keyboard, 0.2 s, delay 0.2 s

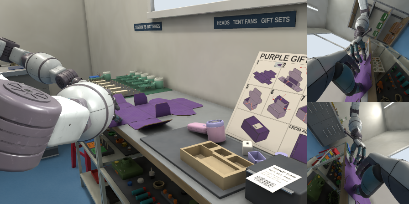R -168 332 1070, 35 70 63, -40 -50 77, 36, tips 19 32 152, 30 88 154, 6 88 155. L -230 332 1196, 71 70 -8, -40 49 77, 37, tips 19 -31 152, 30 -88 154, 6 -88 154. Base. Camera 368, -1 26 97, 100 6 0

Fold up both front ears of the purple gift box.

R> r6 s4 k2 e2 l5 z7 thumb 1 -1 0 L> a2 r6 w3 i6 q2 l1 z4 thumb 1 1 0
